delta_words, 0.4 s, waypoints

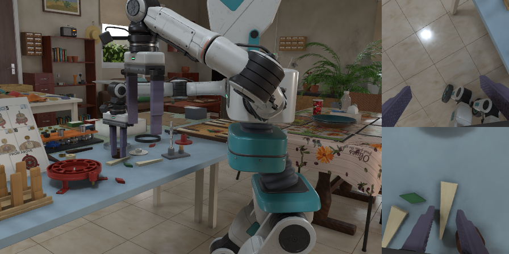R -285 389 1348, 0 100 0, -83 0 56, 40. L -108 155 796, 0 100 0, -51 0 86, 128. Base. Camera 427, 1 20 98, 100 -3 0

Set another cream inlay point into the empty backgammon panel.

R right 1 down 22 tipaway 0 close 4 L right 0 B500500500
